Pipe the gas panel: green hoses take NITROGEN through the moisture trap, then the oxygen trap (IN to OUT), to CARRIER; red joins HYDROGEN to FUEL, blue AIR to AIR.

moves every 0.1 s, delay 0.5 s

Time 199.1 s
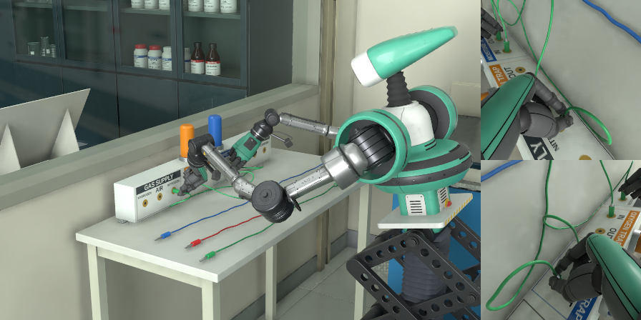C517 R497685843460573556450534420000t519536624i519553625m507543569r491540562l479540556e607656836 L453685775433573512449466421000t519462625i518448626m507456569r490460561l479460555e523663693

R493502508t497512496i500488495m500500499l500500499 L490501504t497483494i501515494m500500499r500499500l500499500
R496502506t496503498i499497498m500500504r500500502l500500502 L493501502t496494497i499504498m500501504r500500503l501501503
R499501504t495493500i498510500m499501508r500499506l500499504 L496501500t495508499i497490500m500501507r500498505l501502507
R501501502t496489500i498515500m499501508 L499501498t494512499i495482500m500500509r500501506
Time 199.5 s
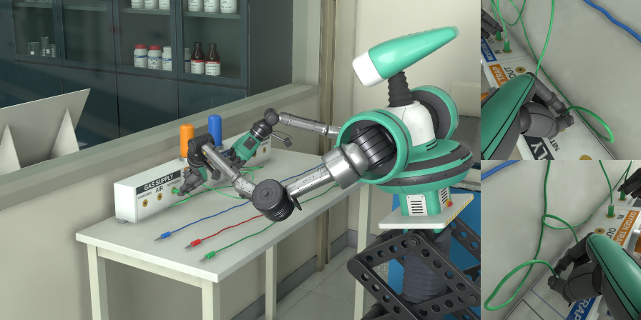C517 R497685843460573556450534420000t520536624i519553625m507543566r491540559l479540553e606656836 L453685775433573512449466421000t520462625i519448626m507456566r491460558l479460553e523663693

R504497499500502500500t496488501i497516501m500500506l501498503 L503497496501499501500t495514500i497482499r500501504
R510492493500504501500t498493500m500500502r500500502l501499503 L510491493501496500500i497488499r500501503l500500502
R516483488500506502500t500498500i499502500m500500502r500500502 L516483489502494500500t500503500i499498499r500500502
R522477485500509502500m500500501 L522476486502491500500
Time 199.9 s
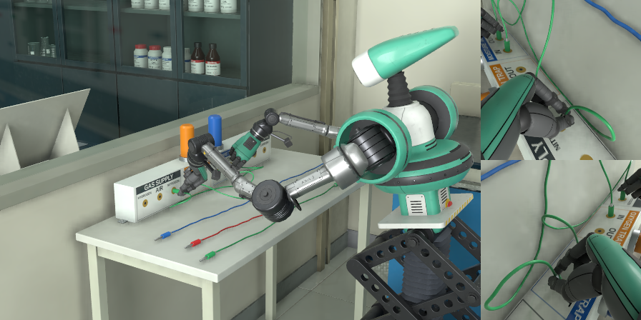C517 R497685843460572556450534420000t519536624i518554625m507543565r490541558l478540553e606656836 L453685775432572512449466421000t521462625i521448626m507456565r490459558l479459553e523663693

R521477485499509502500i500498500r500501501l500500501 L522477486502491500500t500499500
R516482489499508502500r500501501 L517482489502493500500t500499500
R509489494500505501500 L509489494501496500500
R504495497 L504495497500498500500
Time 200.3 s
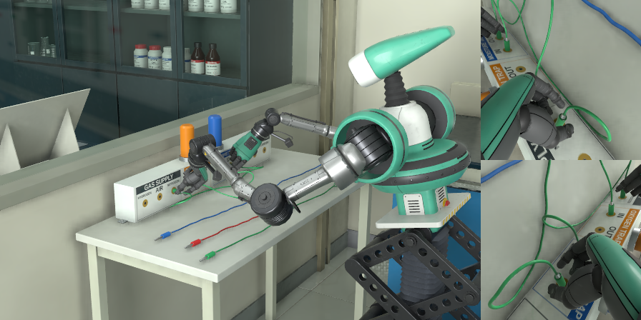C517 R499683842461572558446533423017t515525624i515570626m506544573r490540564l479538558e610657838 L455683773431572511452466419018t514476625i515429625m507456574r490460565l479461559e523665688

hold
hold
hold
R500496500 L500496501e499495499
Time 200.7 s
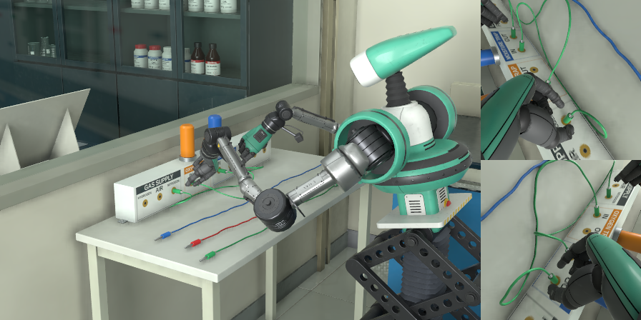C517 R507675837466571561437531429016t515525624i515569626m506544574r490540566l479538559e614657840 L463674768430571505462469413017t515475624i515431625m507456574r490460566l479461559e525666682

R500488500e500489498 L500488500e500485497
R501478499e501480495 L501479500e502475496
R501472499e502475493 L502472499501500501500e503469497
R502472499e501474492 L501471499e503468497
R501476500500500500500e502476493 L500476500e503470498
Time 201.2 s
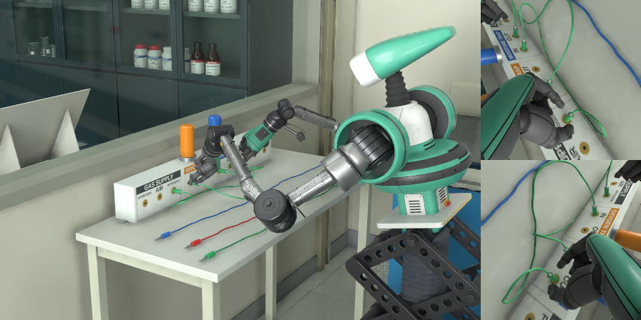C517 R508674836466571562436531430016t515525624i515569626m506544574r490540566l479538559e614657840 L464674768430571504462468413016t515475624i515431625m507456574r490460566l479461559e525665682

R500480500e502477493 L499480500e504472500
R499482500e502477492 L500482500e504473500
R499483500e502478492 L500483500499500499500e505473500
R500488500e503481492 L501489500e505476500
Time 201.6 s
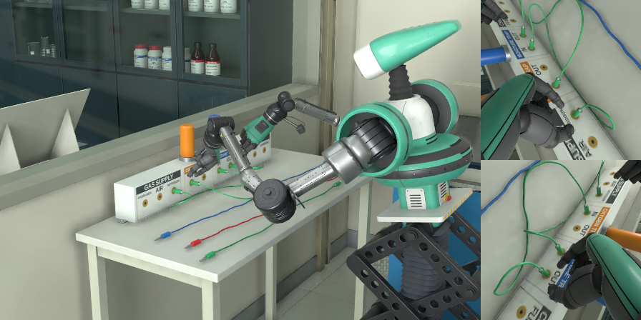C517 R508665836466571562436531430016t515525624i515569626m506544574r490540566l479538559e615647838 L464664768429570505463469413016t515475624i515431625m507456574r490460566l479461559e525653681

R501497500500500499500e502491494 L501497500
R500502500 L500502501
hold
hold
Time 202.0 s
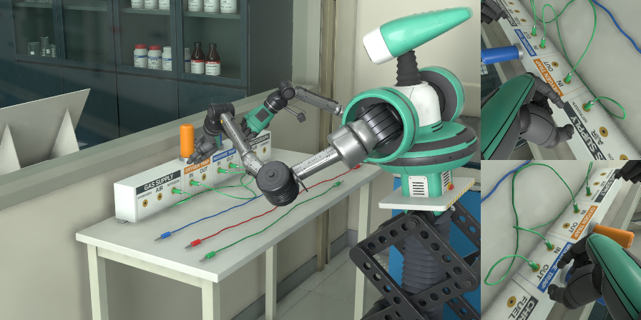C517 R508656836466571562436531430016t515525624i515569626m506544574r490540566l479538559e615638835 L464655768429571505463469413016t515475624i515431625m507456574r490460566l479461559e527642681

hold
R508500499500504502500 L503500491501496500500
R517503498499509503500 L505503481503491500500
R527508496499516504500 L507509468504485501500
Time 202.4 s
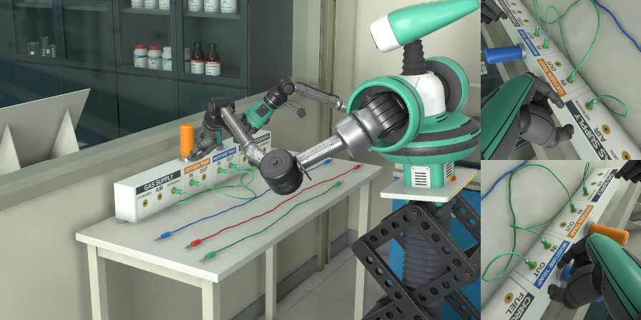C517 R508655836467571562436532430016t515525624i515569626m506544574r490540566l479538559e616636833 L464654768430571504463468413016t515475624i515431625m507456574r490460566l479461559e528639681

R536511495499522505500 L508512458505480501500
R542514494499526506500 L509514450506475501500
R545515494499528506500 L510515446507473501500
R547516494499528506500 L511516445507473501500
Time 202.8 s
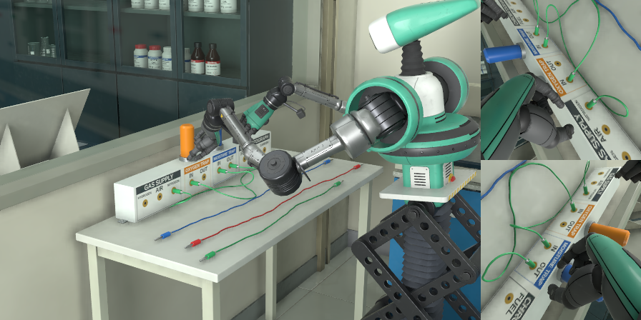C517 R510655836468571563433530432016t515525624i515569626m506544574r490540566l479538559e619637834 L464655766430571502466469411016t515475624i515431625m507456574r490460566l479461559e529640677

R547516494499528506500 L511517444507472501500
R547515495499529506500 L510517444507472501500
R546515495499529506500 L509517444506472501500
R547516495500529506500 L509517443506472501500e531501470
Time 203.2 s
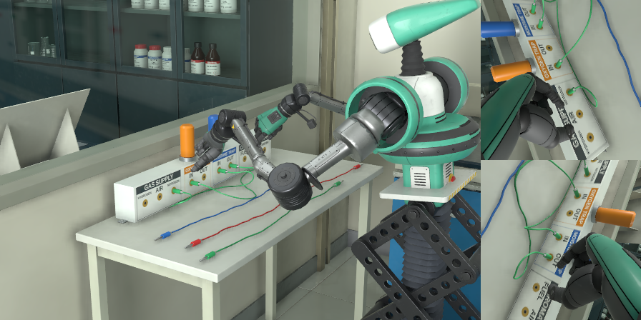C517 R526660835484570569413523456016t515525624i515569626m506544574r490540566l479538559e631645835 L468660747430570486495476403016t515475624i515431625m507456574r490460566l479461559e537644659

R547517495500529506500 L509518443506472501500
R549520495499529506500 L510521442506472500500
R549523496499528506500 L509524442505473500500
R546529496499525505500 L509529447504478501500
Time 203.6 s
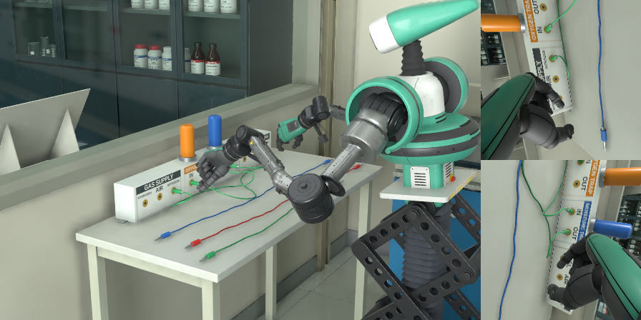C517 R544666833502571570402515488016t515525624i515569626m506544574r490540566l479538559e641650833 L473666727437571470529486405016t515475624i515431625m507456574r490460566l479461559e546644645

R541533497499520503500 L507532456503483501500
R530529498500513501500 L505527468501489500500
R519520499500508500500e513500497 L503519480500493500500
R509510499500504500500 L502510490
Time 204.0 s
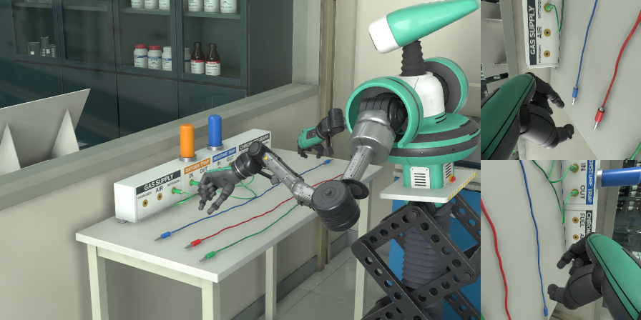C517 R567674831525575562406504533016t515525624i515569626m506544574r490540566l479538559e654656828 L479675700452575454566497425016t515475624i515431625m507456574r490460566l479461559e564645632

hold
hold
R500500500
hold
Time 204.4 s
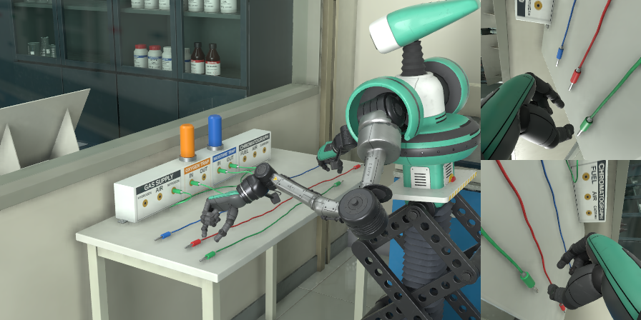C517 R582686830535577553417500555016t515525624i515569626m506544574r490540566l479538559e664658824 L482686684462577449580500440016t515475624i515431625m507456574r490460566l479461559e576648630

hold
hold
R500500501
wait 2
R500500500
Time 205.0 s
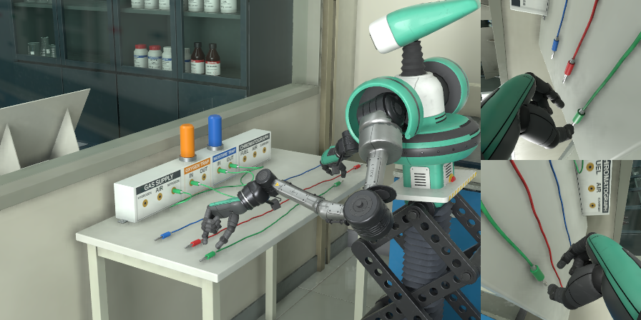C517 R584688830536577553418500557016t515525624i515569626m506544574r490540566l479538559e664658824 L482688682462576448581500442016t515475624i515431625m507456574r490460566l479461559e577648630

hold
R499501497 L500502500
R499503493 L499505499500499500500
R498508491 L499510498
R499514492 L499513498500498500500
R499516494 L499514498
R500514497 L499511498
R500509499 L500507499
hold
